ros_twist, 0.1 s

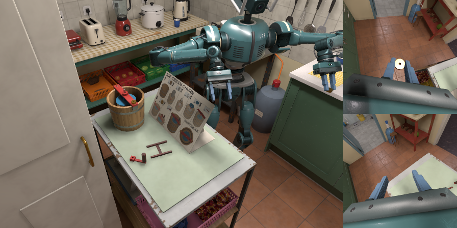R 485 -272 1202, 77 0 -64, 0 -100 0, 65. L 480 262 1192, 69 -1 -72, -2 -100 0, 25. Base. Camera 1305 -624 1835, -76 12 -64, 16 99 0

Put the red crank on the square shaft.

right_twist: {linear: {x: 0.001, y: -0.049, z: -0.030}, angular: {x: 0.00, y: 0.00, z: -0.17}}
right_gripper: {position: 0.065}
left_twist: {linear: {x: 0.000, y: 0.000, z: 0.000}, angular: {x: 0.00, y: 0.00, z: 0.00}}
left_gripper: {position: 0.000}
cmd_vel: {linear: {x: 0.000, y: 0.000}, angular: {z: 0.00}}
